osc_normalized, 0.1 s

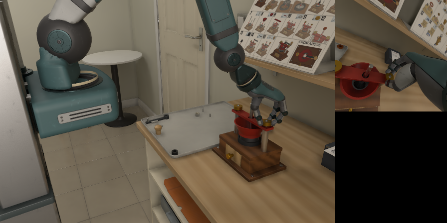R 543 -163 170, 10 9 -99, 86 -51 4, 17, tips 9 31 123, 25 60 125, 7 66 125. Base. Camera -37 -667 525, 42 81 -40, 88 -48 -4

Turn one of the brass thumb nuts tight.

[0.000, 0.000, 0.000, 0.061, -0.041, -0.079, 0.98, 0.000, 0.000, 0.000, 0.000, 0.000, 0.000, 0.000, 0.000, 0.000, 0.000, 0.000, 0.000]
